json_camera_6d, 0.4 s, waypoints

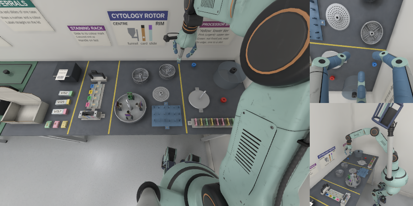R 136 -246 608, -1 34 94, 37 -87 32, 56, tips 0 -36 147, 31 18 147, -31 18 147. Base. Head 17 66. Camera 671, 0 -41 -91
{"arm": {"position": [0.136, -0.246, 0.608], "rotation": [-0.927, -0.354, 0.121, 0.374, -0.869, 0.322], "gripper": 0.056, "thumb": [0.000, -0.036, 0.147], "index": [0.031, 0.018, 0.147], "middle": [-0.031, 0.018, 0.147]}, "base": [0.000, 0.000, 0.000], "head": [0.288, 1.151]}

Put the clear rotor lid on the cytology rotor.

{"arm": {"position": [0.285, -0.251, 0.604], "rotation": [-0.985, -0.164, 0.052, 0.160, -0.985, -0.070], "gripper": 0.056, "thumb": [0.000, -0.036, 0.147], "index": [0.032, 0.018, 0.147], "middle": [-0.032, 0.018, 0.147]}, "base": [0.000, 0.000, 0.000], "head": [0.288, 1.150]}
